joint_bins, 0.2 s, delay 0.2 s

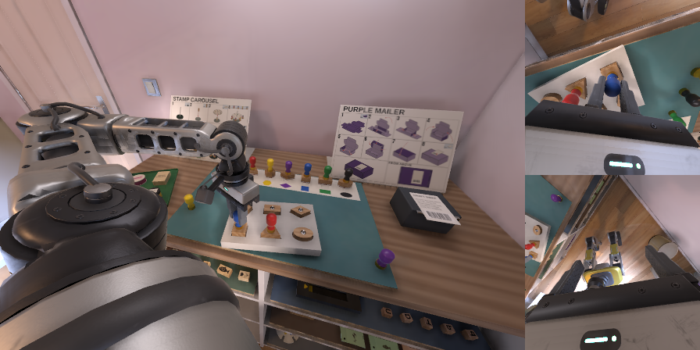R joints 155 40 -109 103 -37 104 -119, 301 -160 394, 0 0 -100, 0 -100 0, 110. L joints 71 100 -73 141 -89 87 48, 247 342 95, -1 0 -100, -11 99 0, 25. Torso joints 409. Base. Head 50 35. Camera 97 67 440, 53 63 -57, 76 -64 0

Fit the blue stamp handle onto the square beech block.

128 128 128 128 128 128 128 255 130 128 126 128 128 128 37 1 128 128 128 128 128 128
